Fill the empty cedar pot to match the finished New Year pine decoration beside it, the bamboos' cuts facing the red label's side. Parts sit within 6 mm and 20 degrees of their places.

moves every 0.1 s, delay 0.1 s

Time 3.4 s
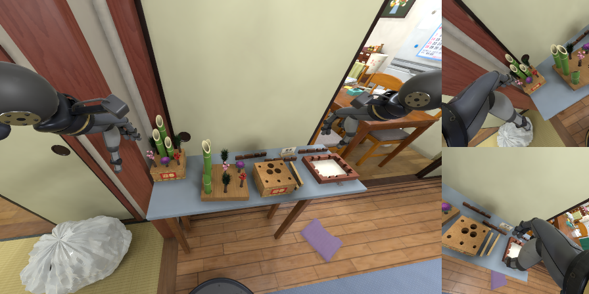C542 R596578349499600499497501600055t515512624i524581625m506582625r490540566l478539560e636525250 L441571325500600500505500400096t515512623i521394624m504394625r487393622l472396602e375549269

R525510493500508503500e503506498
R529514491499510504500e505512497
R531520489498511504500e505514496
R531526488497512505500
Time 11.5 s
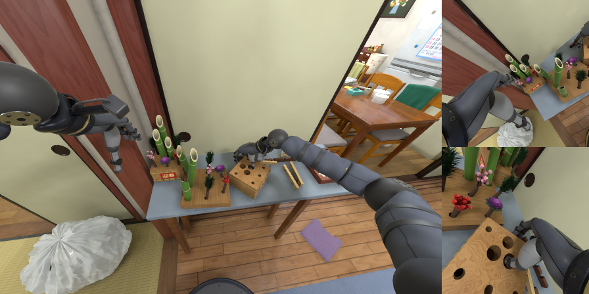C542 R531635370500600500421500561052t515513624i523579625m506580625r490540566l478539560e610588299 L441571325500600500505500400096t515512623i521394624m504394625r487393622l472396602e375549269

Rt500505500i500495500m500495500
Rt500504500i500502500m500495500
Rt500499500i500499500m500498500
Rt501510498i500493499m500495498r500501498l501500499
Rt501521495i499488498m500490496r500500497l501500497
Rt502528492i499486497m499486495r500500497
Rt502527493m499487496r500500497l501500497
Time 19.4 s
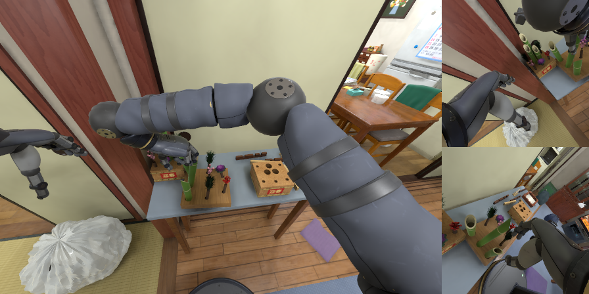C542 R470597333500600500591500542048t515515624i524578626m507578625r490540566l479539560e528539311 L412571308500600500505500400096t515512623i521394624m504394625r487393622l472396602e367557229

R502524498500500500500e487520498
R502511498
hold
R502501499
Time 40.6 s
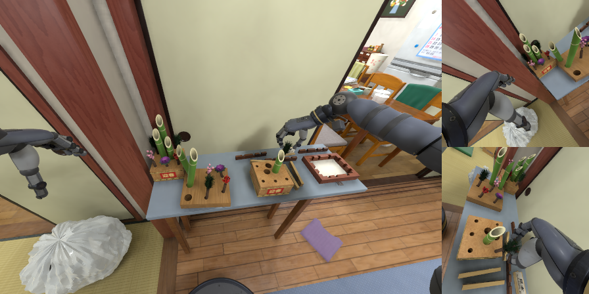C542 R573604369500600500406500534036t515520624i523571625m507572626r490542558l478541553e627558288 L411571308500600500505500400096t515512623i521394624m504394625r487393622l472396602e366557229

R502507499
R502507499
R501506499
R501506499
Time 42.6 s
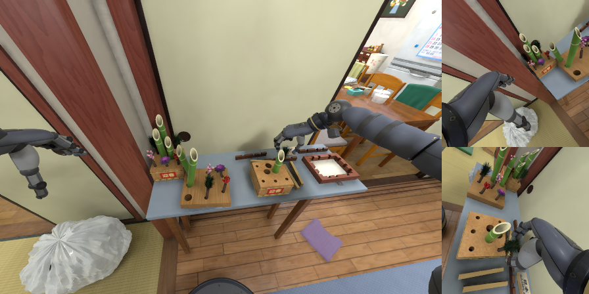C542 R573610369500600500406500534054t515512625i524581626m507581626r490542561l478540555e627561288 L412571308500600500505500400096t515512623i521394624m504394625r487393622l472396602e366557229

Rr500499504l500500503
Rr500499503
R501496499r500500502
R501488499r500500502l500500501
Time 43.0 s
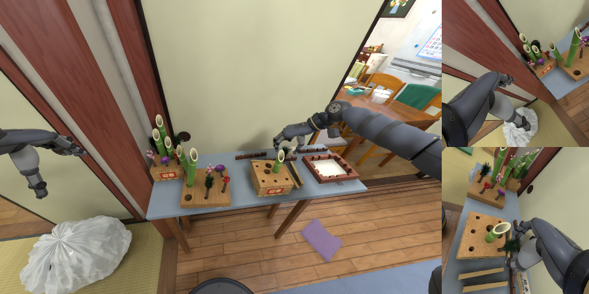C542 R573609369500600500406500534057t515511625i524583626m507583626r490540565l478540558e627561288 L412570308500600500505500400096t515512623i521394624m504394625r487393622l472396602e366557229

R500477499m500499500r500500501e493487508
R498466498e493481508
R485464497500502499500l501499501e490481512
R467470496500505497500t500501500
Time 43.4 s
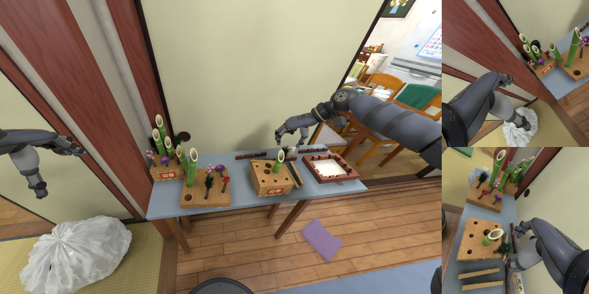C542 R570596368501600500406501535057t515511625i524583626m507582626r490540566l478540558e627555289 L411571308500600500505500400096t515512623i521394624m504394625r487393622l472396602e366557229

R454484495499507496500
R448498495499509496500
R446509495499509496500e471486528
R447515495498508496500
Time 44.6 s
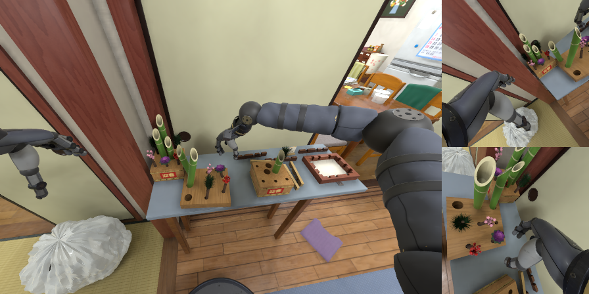C542 R507615363516598490425519564056t515511625i524583626m507582626r490540566l479539559e591550315 L412571308500600500505500400096t515512623i521394624m504394625r487393622l472396602e367557229

R482526497
R491520498500502500500
R498512498e483503505
hold
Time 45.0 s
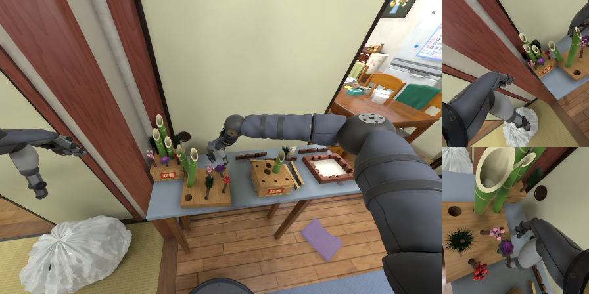C542 R501625362517598488428521566056t515511625i524583626m507582626r490540566l479539559e585554318 L412571308500600500505500400096t515512623i521394624m504394625r487393622l472396602e367557229

R502500499
hold
Rt500501500i500499500m500498500
R502504499t500504500i500496500m500494500
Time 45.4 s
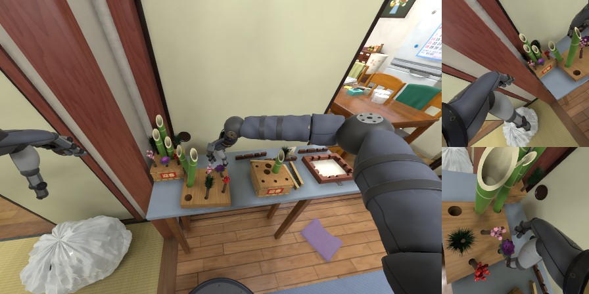C542 R501625363517598488428520566056t515511625i524583626m507582626r490540566l479539559e584554318 L412571308500600500505500400096t515512623i521394624m504394625r487393622l472396602e366557229

R503508499500500501500
R504512498t500505500i500495500m500494500
R505515497t500504500i500495500m500494500
R504513497t500504500i500494500m500494500
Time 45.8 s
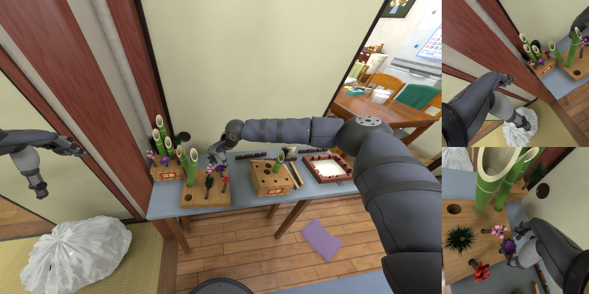C542 R502629362516598488428520566044t515516625i524577626m507574626r490540566l479539559e585556318 L412571308500600500505500400096t515512623i521394624m504394625r487393622l472396602e366557229

R503509498t500504500i500494500m500494500
R502505498t500501500i500494500m500497500
Rt500500499i500494500m500500499
Rt501505499i500498499m500497499
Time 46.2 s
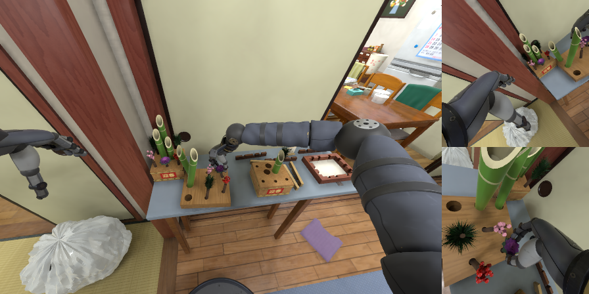C542 R502631362516598489428520566040t515516625i524571626m507570626r490540566l479539559e586557318 L412571308500600500505500400096t515512623i521394624m504394625r487393622l472396602e366557229

Rt501510499i500498499m500496499r500500497l500500498
hold
Rt501508499r500500497l501500497
R501499499r500500497
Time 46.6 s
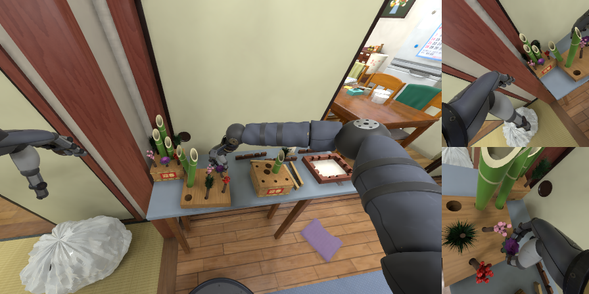C542 R502631362516598488428520566039t515517624i524571625m507570625r490540563l479539557e585557318 L412571308500600500505500400096t515512623i521394624m504394625r487393622l472396602e366557229

R500493500r500500497l500500498
R499486501t500508499r500500497l500500498
R498481501
R500480500500501500500r500501498l500501498
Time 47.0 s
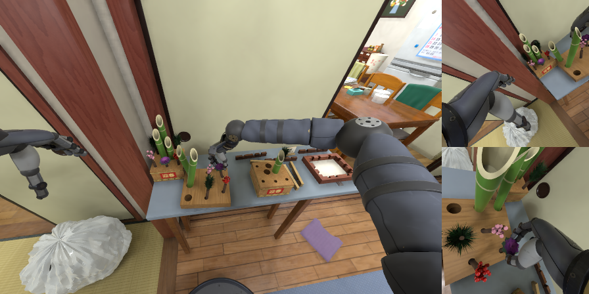C542 R501626363516598488428520566038t515518624i524571625m507570626r490540560l479540554e585555318 L412571308500600500505500400096t515512623i521394624m504394625r487393622l472396602e366557229

R503481499500502500500e490488502
R512480496500510501500e498483499
R522476493501520502500r499501499e508479495
R529476491502526502500e513478492
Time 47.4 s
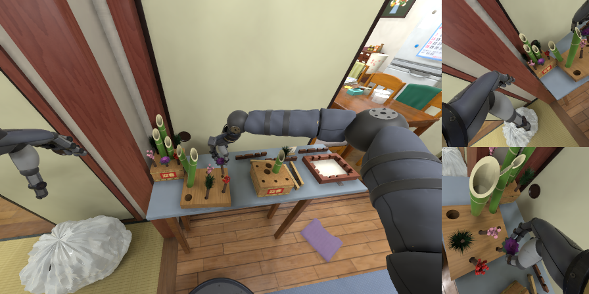C542 R506616361513598486439519577038t515518624i524571625m507570626r490541559l478541553e590548315 L412571308500600500505500400096t515512623i521394624m504394625r487393622l472396602e367557229

R533479490503530501500
R534483490503531501500
R533486490502532501500
R533489490502532501500
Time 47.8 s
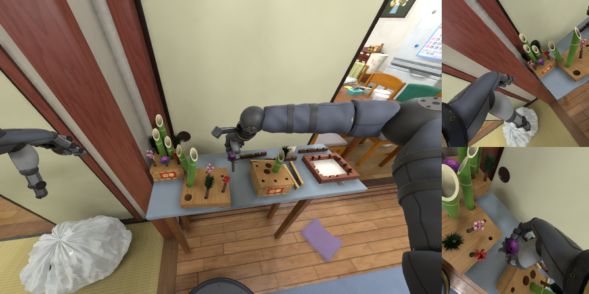C542 R519607358504599487479514597038t515518624i524571625m507570626r490542558l478541553e600541310 L412570308500600500505500400096t515512623i521394624m504394625r487393622l472396602e366557229

R533490491503532500500e501487496
R533491490503532499500e499487497
R533492489503531499500e498489498
R533494489502531499500e495491500
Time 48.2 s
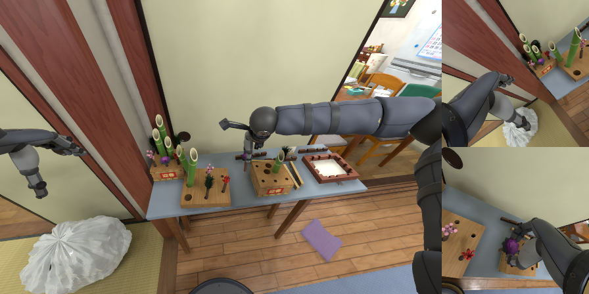C542 R531604354499600490520510598038t515518624i524571625m507570626r490542558l478541553e604538306 L411570309500600500505500400096t515512623i521394624m504394625r487393622l472396602e366557229

R533496490502532499500e495492501
R534497490502532498500e493493502
R533498489502532498500e491495504
R532500489502532497500e491496505
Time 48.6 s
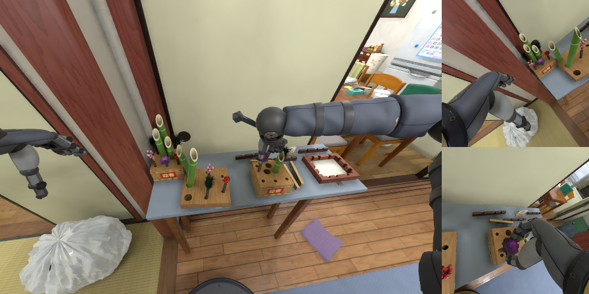C542 R546601350497600496567505574038t515518624i524571625m507570626r490542558l478541553e608535303 L412570308500600500505500400096t515512623i521394624m504394625r487393622l472396602e366557229

R533503490501532497500e491498506
R531509491501530497500
R528516491501527497500
R520519493501519498500
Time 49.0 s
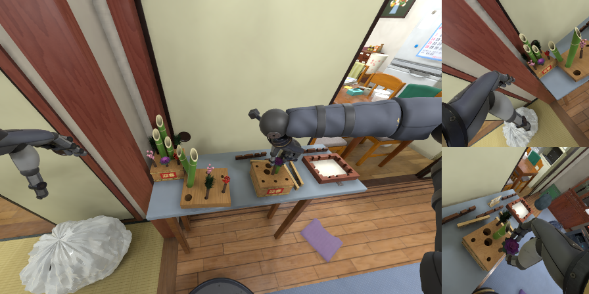C542 R559605346500600499593500538038t515518624i524571625m507570626r490542558l478541553e609537302 L412571308500600500505500400096t515512623i521394624m504394625r487393622l472396602e366557229

R510516497
R503511499500502500500
R501507499
R501504499
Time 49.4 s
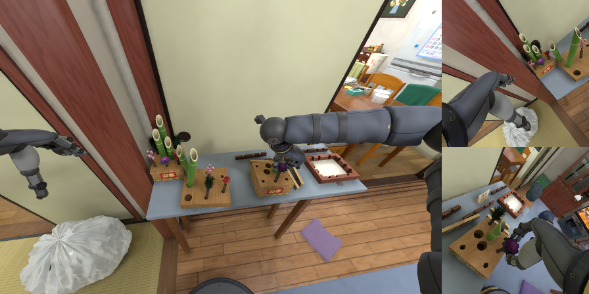C542 R561609345500600500595500530038t515518624i524571625m507570626r490542558l478541553e609540303 L412571308500600500505500400096t515512623i521394624m504394625r487393622l472396602e366557229

hold
hold
R501501499
R501503499
R501505499
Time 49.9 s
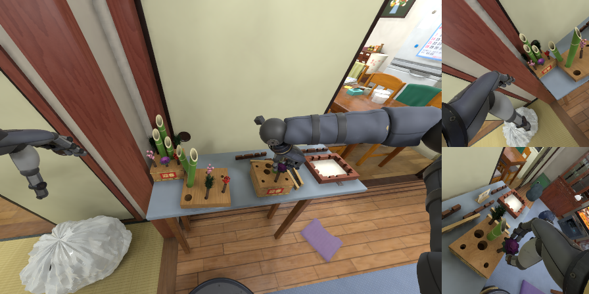C542 R561610345500600500595500530038t515518624i524571625m507570626r490542558l478541553e609540303 L412571308500600500505500400096t515512623i521394624m504394625r487393622l472396602e366557229

R501507499
R502507499
R502506499
R502506499
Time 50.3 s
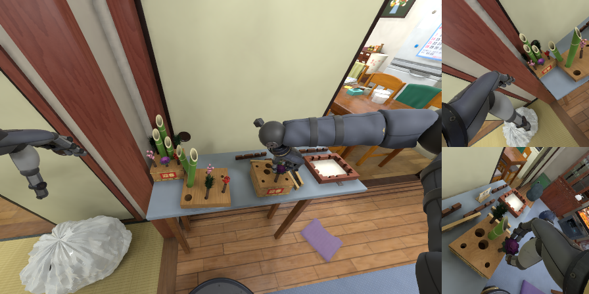C542 R561613345500600500595500531038t515518624i524571625m507570626r490542558l478541553e609542304 L412571308500600500505500400096t515512623i521394624m504394625r487393622l472396602e366557229

R501507499
R501507499
R502506499
R502506499
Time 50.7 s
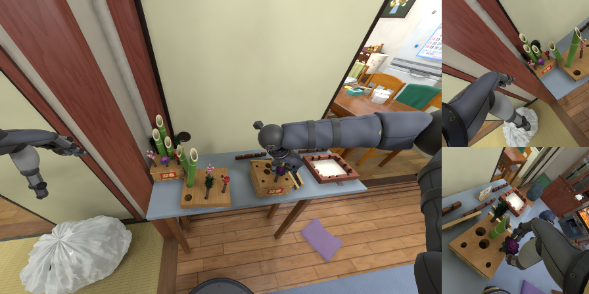C542 R561615345500600500595500531038t515518624i524571625m507570626r490542558l478541553e609543304 L412571308500600500505500400096t515512623i521394624m504394625r487393622l472396602e366557229

R502507499
R501507499e487497508
R501506499
R502506499
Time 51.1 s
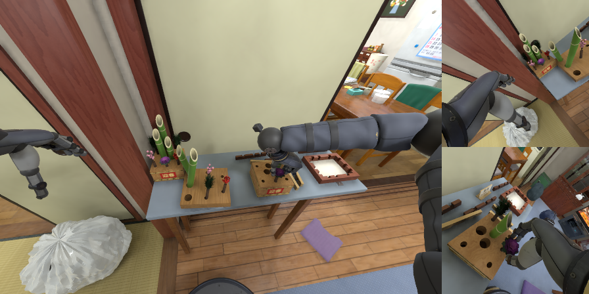C542 R561617345500600500595500531038t515518624i524571625m507570626r490542558l478541553e608543305 L412571308500600500505500400096t515512623i521394624m504394625r487393622l472396602e366557229

R502507499
R502507499
R501506499
R501506499
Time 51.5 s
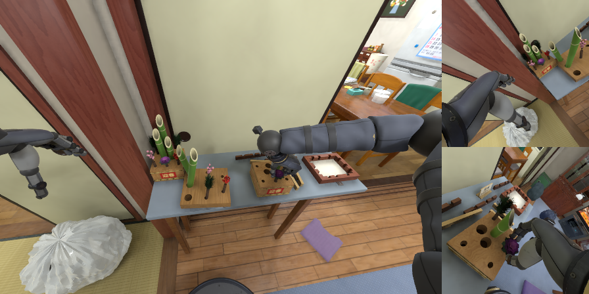C542 R561620345500600500595500530038t515518624i524571625m507570626r490542558l478541553e608544305 L412571308500600500505500400096t515512623i521394624m504394625r487393622l472396602e366557229

R501506499
R502507499t499507499i499497499
R502506499
hold
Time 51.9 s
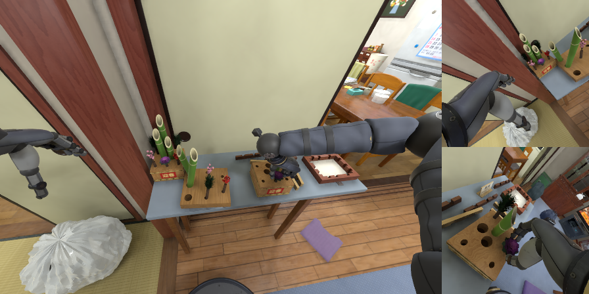C542 R561622345500600500595500531038t514518624i524571625m507570626r490542558l478541553e608546306 L412571308500600500505500400096t515512623i521394624m504394625r487393622l472396602e366557229

hold
Rt500504500i500498500m500497499
Rt500501500i500499500m500499500
Rt500499500i500501500m500501500
Rt500498500i500503500m500503500
Rt500497500i500504500m500504500
Rt500494500i500507500m500509500r500500501l500500501
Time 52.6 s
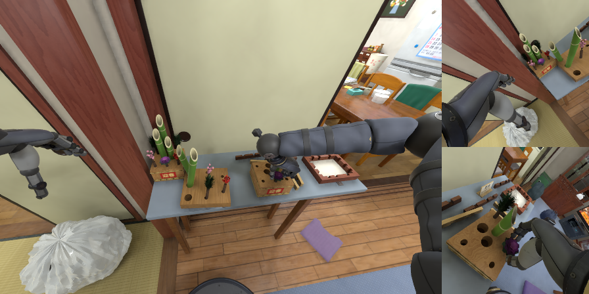C542 R561622345500600500595500531041t514516624i524573625m507572626r490542558l478541553e608546306 L412571308500600500505500400096t515512623i521394624m504394625r487393622l472396602e366557229

R501501500t501495500i500507500m500510500r500500502l501498503
Rt501498500m500507500
Ri500503500r500500502l501498503
Rr500500502l500500502
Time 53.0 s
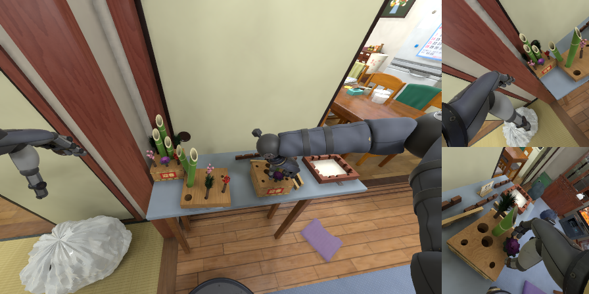C542 R561622345500600500595500531055t515511624i524581625m507582626r490541560l479539556e608546306 L412571308500600500505500400096t515512623i521394624m504394625r487393622l472396602e366557229

R502498499r500500502l500500502
R502492499r500500502
R500483499500499501500r500500502l501500502
R496472499500496501500r500500502
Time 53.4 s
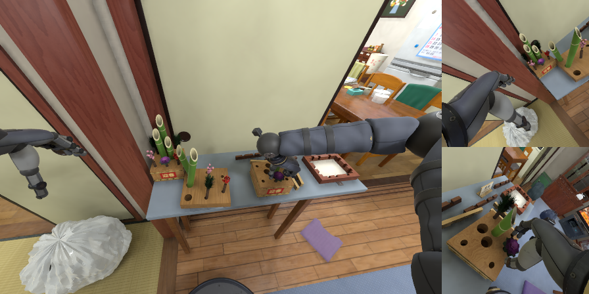C542 R561620345500600500595500531056t515511624i524581625m507582626r490541563l478539558e608544305 L412571308500600500505500400096t515512623i521394624m504394625r487393622l472396602e366557229

R488466499500491502500r500500502
R474466498501483504500e484478504
R462473499500476506500r500499501e480480507
R455484499499472506500r500499501
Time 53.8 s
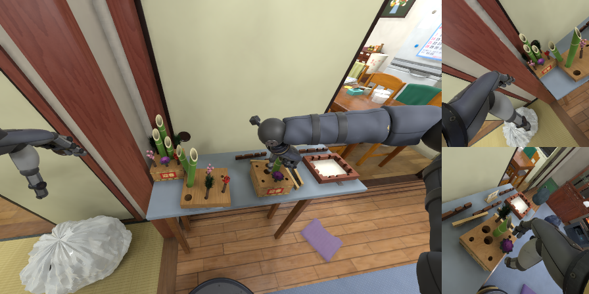C542 R552606345496600500588504548056t515511624i524581625m507582626r490541565l479539559e607536304 L412571308500600500505500400096t515512623i521394624m504394625r487393622l472396602e366557229

R453495500499471507500
R454504500498471507500
R454511500498471507500e474504516
R454517500497471507500e473508517
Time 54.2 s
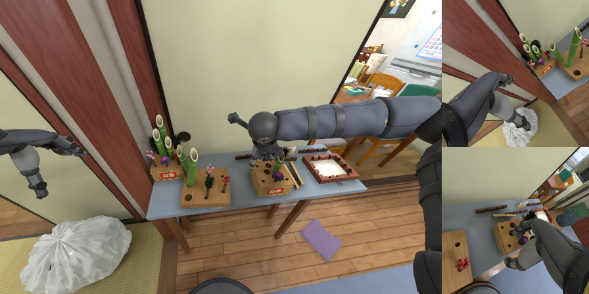C542 R531604345488599493558513580056t515511624i524581625m507582626r490540566l479539559e602537307 L412571308500600500505500400096t515512623i521394624m504394625r487393622l472396602e366557229

R457522500497473506500e472514518
R465527500497478505500e473517517
R476527501498485504500e477515514
R488523500499492502500
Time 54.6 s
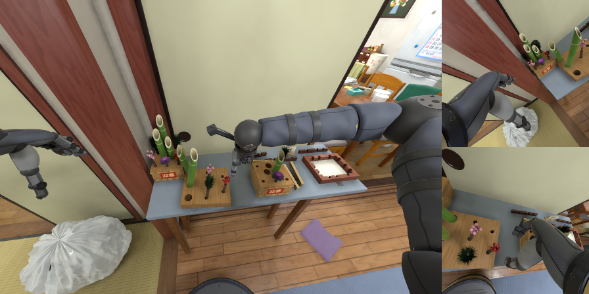C542 R514613345485597483525520595056t515511624i524581625m507582626r490540566l479539559e595544312 L412571308500600500505500400096t515512623i521394624m504394625r487393622l472396602e367557229

R496516499500496501500
R500508499
hold
hold
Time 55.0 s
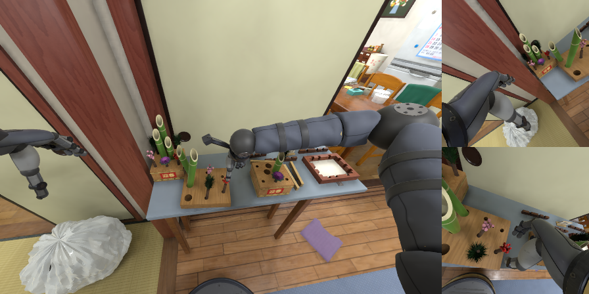C542 R511618345485597482519521596056t515511624i524581625m507582626r490540566l479539559e594546313 L412571308500600500505500400096t515512623i521394624m504394625r487393622l472396602e366557229

R502502499
R501503498t500505500i500495500m500494499
R499507496502500499500
R497512494503500498500t500505500i500495500
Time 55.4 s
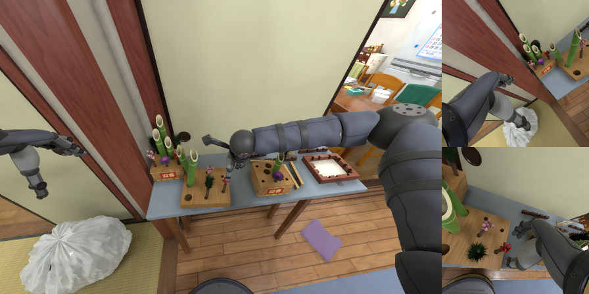C542 R511620345485597483519520596048t515515624i524578625m507578625r490540566l479539559e593547314 L412571308500600500505500400096t515512623i521394624m504394625r487393622l472396602e366557229

R497516494502501498500t500504500i500495500m500495500
R498515495t500504500i500495500
R500512497501500500500t500504500i500495500m500496500
R501508498t500504500i500495500m500496500
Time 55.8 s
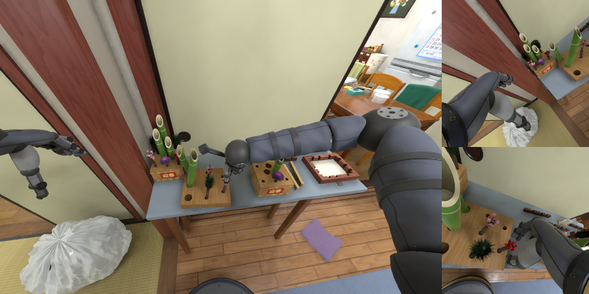C542 R509625343487598485520518596039t515519624i524573625m507573625r490540566l479539559e591549315 L412571308500600500505500400096t515512623i521394624m504394625r487393622l472396602e366557229

Rt500504500i500495500m500496500
Rt500504500i500495500m500496500
Rt500504500i500495500m500496500
Rt500505500i500495500m500496500
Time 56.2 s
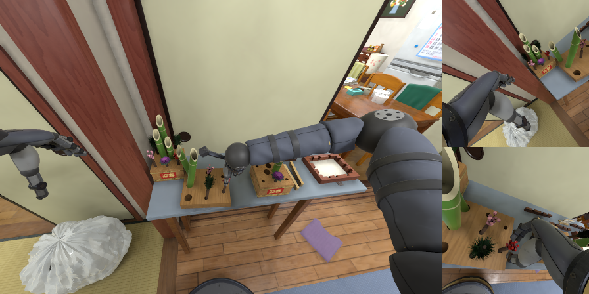C542 R509626343487598485520517596029t515523625i524567625m507568625r490540566l479539559e591550315 L412571308500600500505500400096t515512623i521394624m504394625r487393622l472396602e366557229

Rt500499500i500501500m500496500
R502498500t500502500i500499500m499500500
R502493500t500507498i499497499m500499499r500500499l500501499
R503487501r500500497l500500498
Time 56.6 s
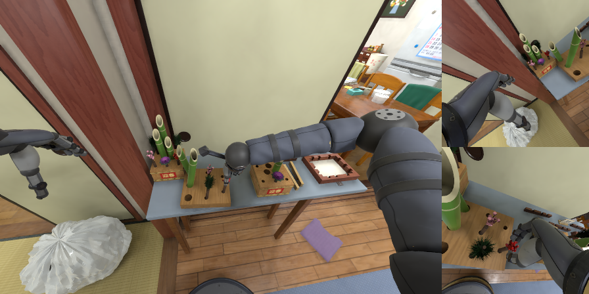C542 R509625343487598485520517596028t515524625i524566626m506567625r490540566l479539559e591549315 L412571308500600500505500400096t515512623i521394624m504394625r487393622l472396602e366557229

R504483502t500506499m500498499l500500497e491487501
R504481502i500496499r500500497l500500497e493485500
R503482500r500501497
R505479499l500501499
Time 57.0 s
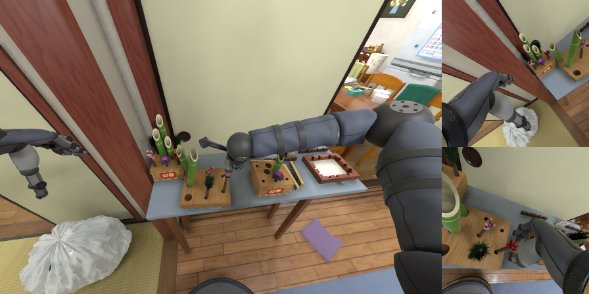C542 R510617344487598485520517596026t515525624i524565625m506567625r490540562l479539556e592545314 L412570308500600500505500400096t515512623i521394624m504394625r487393622l472396602e366556229

R511471500500501499500
R521464500501501498500t501505499m500498500l501501499
R532461500502501498500r500500499e516476486
R542463501503502498500
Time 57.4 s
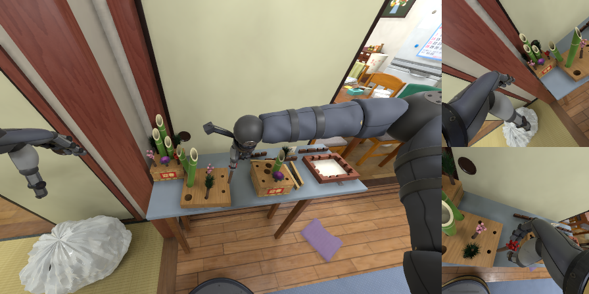C542 R519602345489598487522515596025t515525624i524565625m506566625r490541561l479540555e601537308 L412570308500600500505500400096t515512623i521394624m504394625r487393622l472396602e367557229

R549469501503503497500m500498499
R553475502503503497500t501505499m500497499r500501499
R554481502503503497500t501506499i499496499l500500499
R556487502504503496500r500501498e524498476
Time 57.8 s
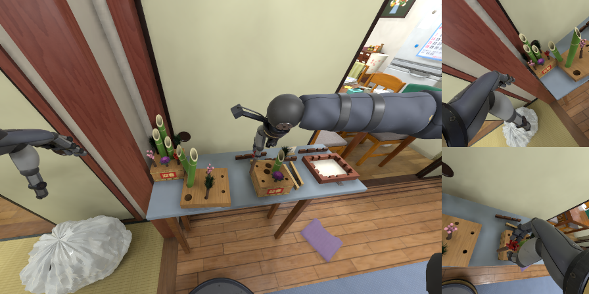C542 R540590346492599492527510596025t515525624i524565625m506566625r490542560l479540554e616535295 L412570308500600500505500400096t515512623i521394624m504394625r487393622l472396602e366557229

R557494503504503496500t500506499l500501499e523501475
R557502502503504496500e521507477
R555513502503504496500e519512479
R548523502503503496500
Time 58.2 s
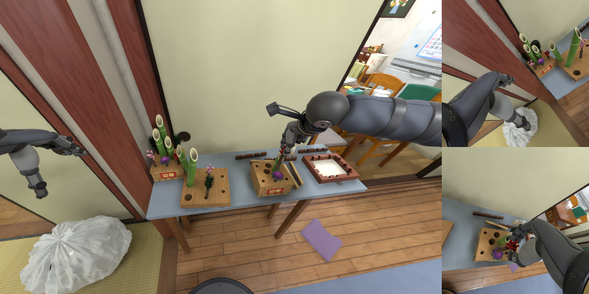C542 R564590347497600498532503595024t515526624i524564625m506565625r490542558l479541553e630540280 L411571309500600500505500400096t515512623i521394624m504394625r487393622l472396602e366557229

R533531501
R519532500501501499500
R508525500
R503516499
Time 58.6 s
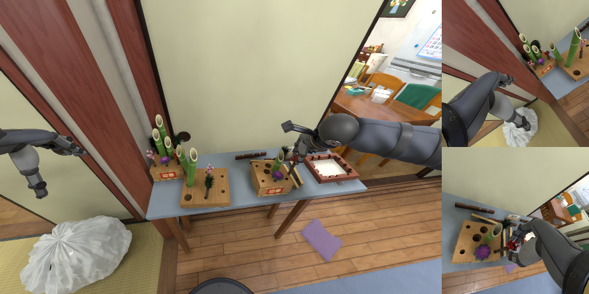C542 R574602348500600500534501594024t515526624i524564625m506565625r490542558l479541553e634547275 L411570309500600500505500400096t515512623i521394624m504394625r487393622l472396602e366557229

R501510499
R501505499
R502503499
hold
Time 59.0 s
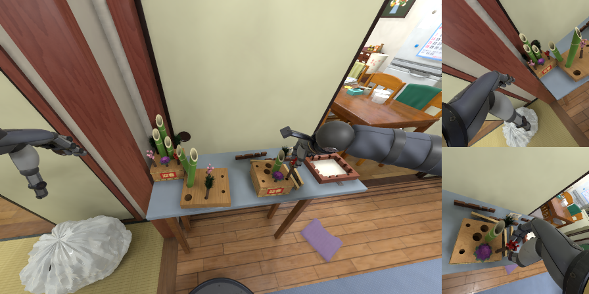C542 R574605348500600500534500594024t515526624i524564625m506565625r490542558l479541553e634548275 L412571308500600500505500400096t515512623i521394624m504394625r487393622l472396602e366557229

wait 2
R501501499
R501504499
R501506499
R501507499
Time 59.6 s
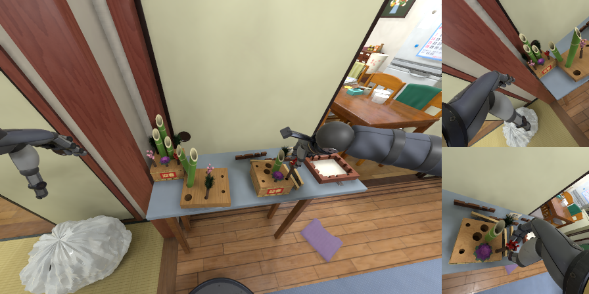C542 R574605348500600500534500594024t515526624i524564625m506565625r490542558l479541553e634548275 L412570308500600500505500400096t515512623i521394624m504394625r487393622l472396602e366557229

R501506499
R501506499
R502507499
R502507499
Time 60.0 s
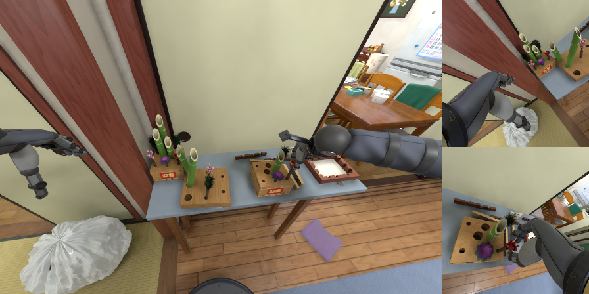C542 R574608348500600500534500594024t515526624i524564625m506565625r490542558l479541553e634549276 L412570308500600500505500400096t515512623i521394624m504394625r487393622l472396602e366557229

R502507499
R502506499
R501506499
R501507499
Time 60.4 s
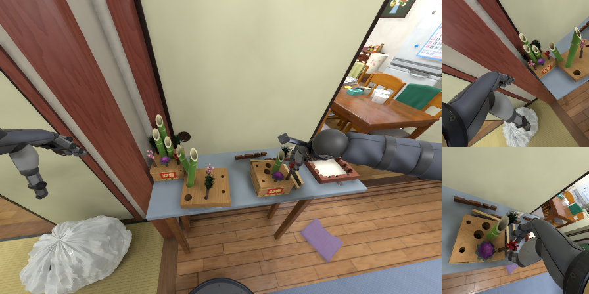C542 R574611348500600500534500594024t515526624i524564625m506565625r490542558l479541553e634550276 L411570308500600500505500400096t515512623i521394624m504394625r487393622l472396602e366557229

R501507499e491494514
R502507500
R502506500
R502507499
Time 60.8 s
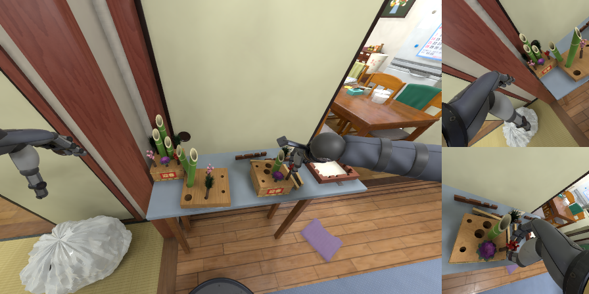C542 R574613348500600500534500594024t515526624i524564625m506565625r490542558l479541553e634550277 L411571308500600500505500400096t515512623i521394624m504394625r487393622l472396602e366557229

R502507498
R501507499
R501506499
R501506499
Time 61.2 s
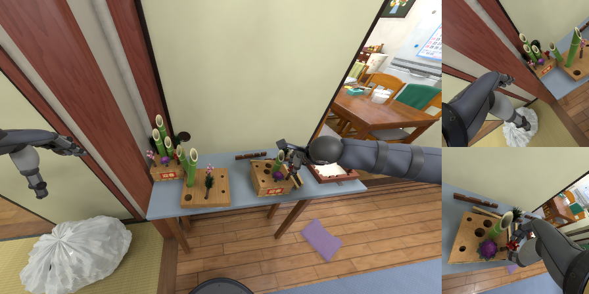C542 R574616348500600500534501594024t515526624i524564625m506565625r490542558l479541553e634550277 L411571308500600500505500400096t515512623i521394624m504394625r487393622l472396602e366557229

R502507499
R502506499
R502504499
hold
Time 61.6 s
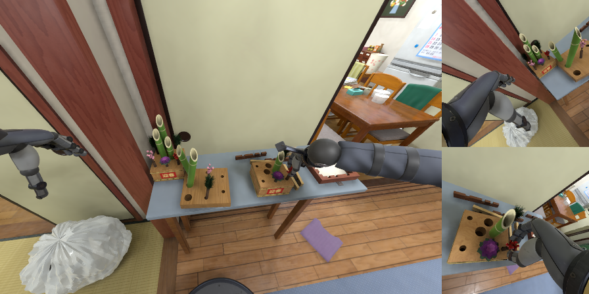C542 R574618348500600500534501594024t515526624i524564625m506565625r490542558l479541553e634551278 L412571308500600500505500400096t515512623i521394624m504394625r487393622l472396602e366557229

R501501499
hold
Rt500504500i500498500m500499500
Rt500501500i500499500
Rt500499500i500501500m500501500
Rt500497500i500503500m500503500
Rt500496500i500504500m500504500
